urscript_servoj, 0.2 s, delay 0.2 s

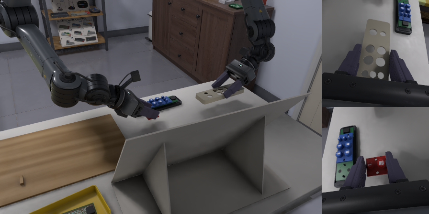R joints -22 0 9 92 -65 -25 160, 305 -76 814, 33 75 -58, 92 -40 0, 41. L joints 63 30 -128 54 -15 59 -156, 427 181 824, -33 -75 -57, -92 40 0, 55. Torso joints 557. Base. Camera 763 -655 1316, -49 68 -55, 80 60 3
servoj([-0.3814, 0.0008, 0.1580, 1.6042, -1.1352, -0.4405, 2.7868]) # right
rq_move(144) # right
servoj([1.0997, 0.5242, -2.2319, 0.9393, -0.2537, 1.0370, -2.7150]) # left
rq_move(105) # left
set_torso([0.557])
set_base([0.000, 0.000, 0.0000])

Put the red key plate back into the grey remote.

servoj([-0.5563, -0.0696, 0.1174, 1.7171, -1.0670, -0.4494, 2.6954]) # right
rq_move(154) # right
servoj([1.1003, 0.5228, -2.2314, 0.9373, -0.2538, 1.0379, -2.7144]) # left
rq_move(132) # left
set_base([0.000, 0.000, -0.0002])
